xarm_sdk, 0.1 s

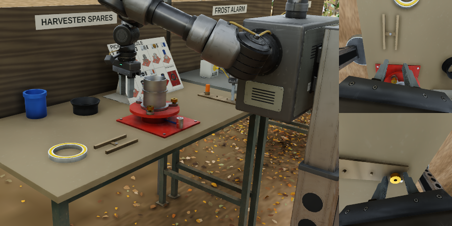R 457 -459 26, -11 29 -95, -93 -38 0, 42. L 552 214 173, 1 0 -100, 98 -20 1, 38. Base. Camera -401 1177 565, 58 -75 -33, -78 -62 3
right.set_servo_cartesian([457.2, -458.7, 25.5, -179.8, 18.2, -67.7])
right.set_gripper_position(323)
left.set_servo_cartesian([551.5, 213.6, 172.8, 179.7, -0.1, 78.7])
left.set_gripper_position(296)
base.move(0.0, 0.0, 0.0)

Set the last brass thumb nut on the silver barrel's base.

right.set_servo_cartesian([457.2, -458.7, 25.0, -179.7, 18.3, -67.6])
right.set_gripper_position(35)
left.set_servo_cartesian([551.5, 213.4, 172.9, 179.7, 0.0, 78.7])
base.move(-0.1, 0.0, 0.0)
